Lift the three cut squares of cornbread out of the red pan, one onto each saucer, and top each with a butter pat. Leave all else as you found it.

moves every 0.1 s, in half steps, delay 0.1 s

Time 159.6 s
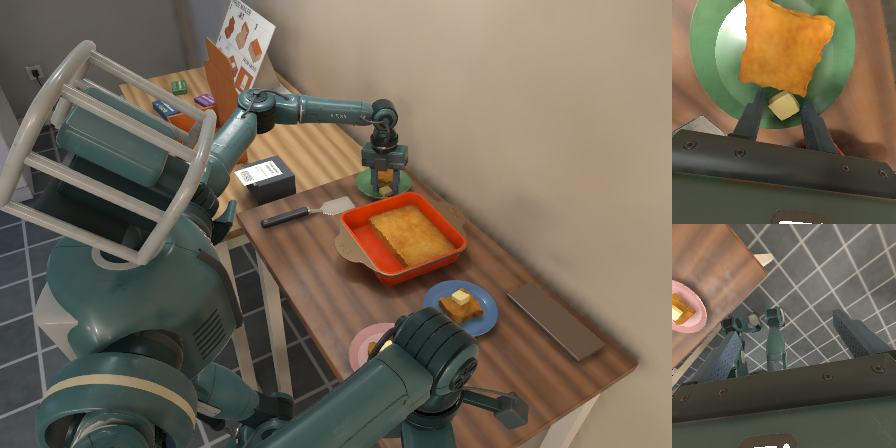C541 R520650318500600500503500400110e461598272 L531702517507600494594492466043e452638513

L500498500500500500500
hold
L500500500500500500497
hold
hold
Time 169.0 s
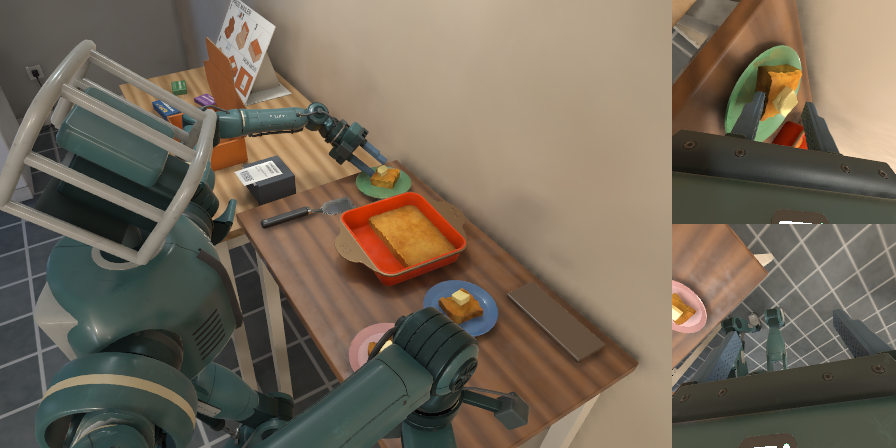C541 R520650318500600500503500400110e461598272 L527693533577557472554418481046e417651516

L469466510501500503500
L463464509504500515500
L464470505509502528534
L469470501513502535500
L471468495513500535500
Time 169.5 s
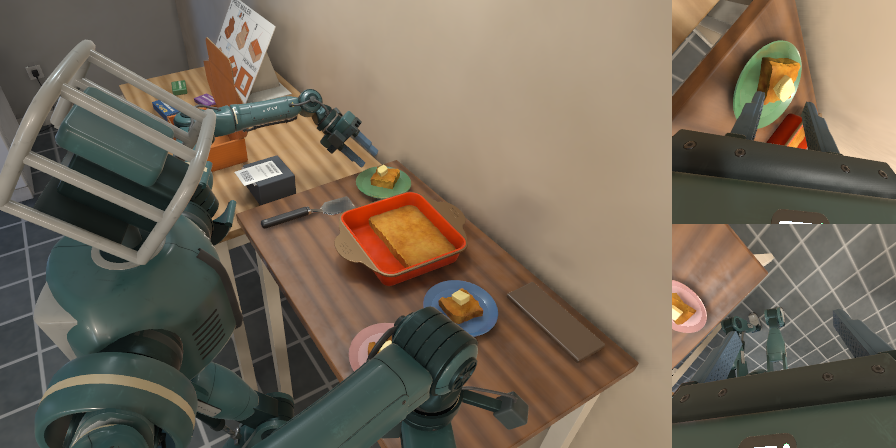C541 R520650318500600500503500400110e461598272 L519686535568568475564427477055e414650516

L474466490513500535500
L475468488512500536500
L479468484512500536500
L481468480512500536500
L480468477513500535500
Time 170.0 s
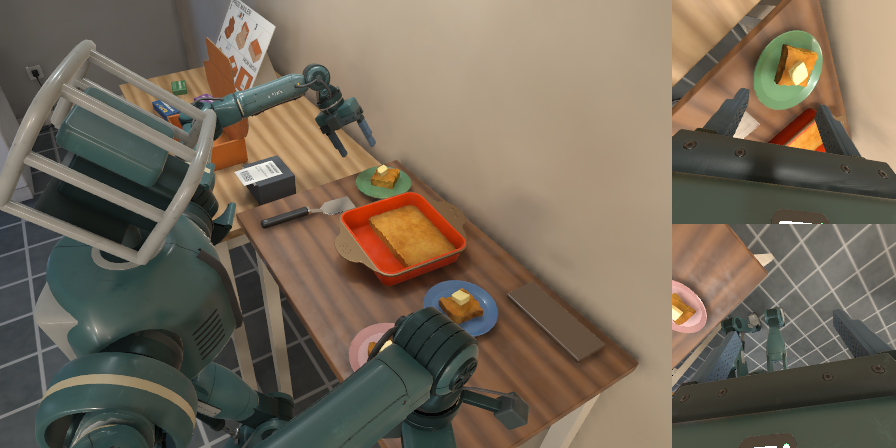C541 R520650318500600500503500400110e461598272 L513677532543589484584454470080e421647517

L480466477513502535500
L482466478513502535500
L482464478512500536500
L481464480512500536500
L481466480512500532500
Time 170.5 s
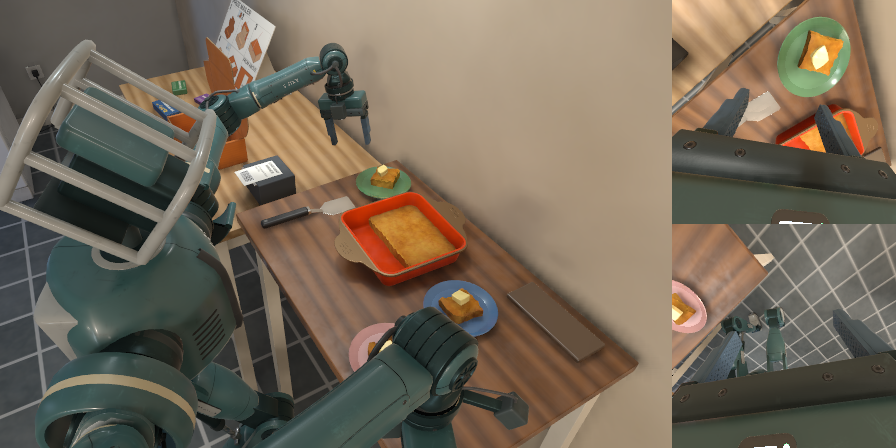C541 R520650318500600500503500400110e461598272 L507668526513599495593487466080e433643517

L488478488508500521500
L495492496
hold
hold
hold
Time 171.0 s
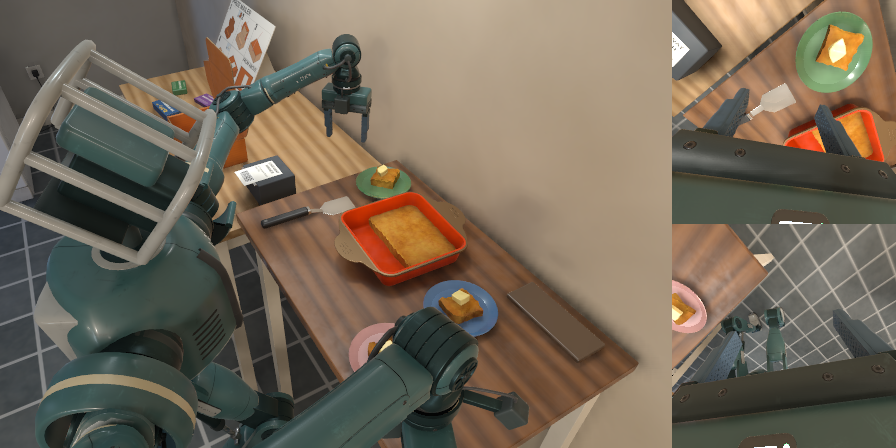C541 R520650318500600500503500400110e461598272 L505664524500600500594500466080e437641516

hold
hold
hold
hold
hold
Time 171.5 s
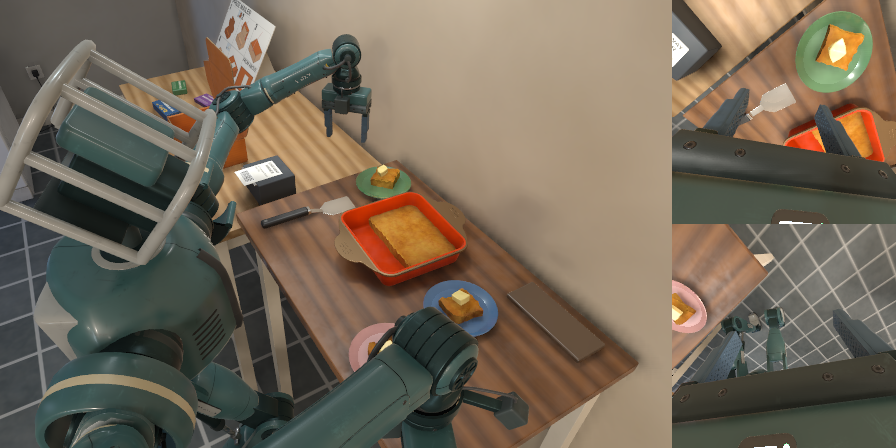C541 R520650318500600500503500400110e461598272 L505664524500600500594500466080e437641516

hold
hold
hold
hold
hold
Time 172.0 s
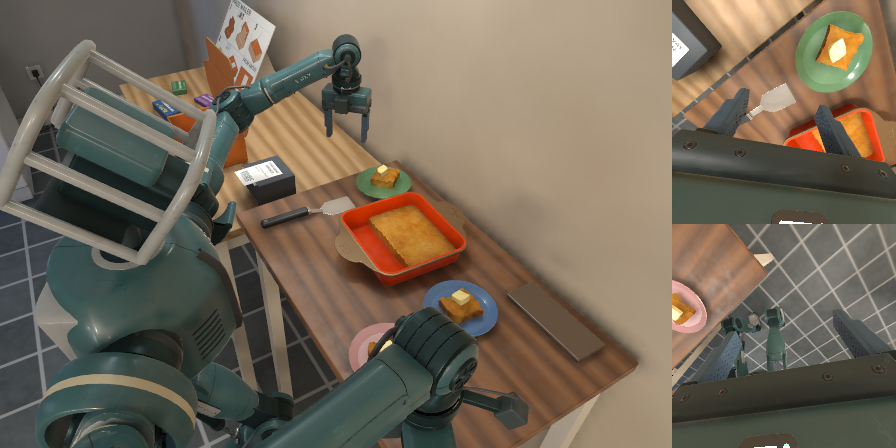C541 R520650318500600500503500400110e461598272 L505664524500600500594500466080e437641516

done
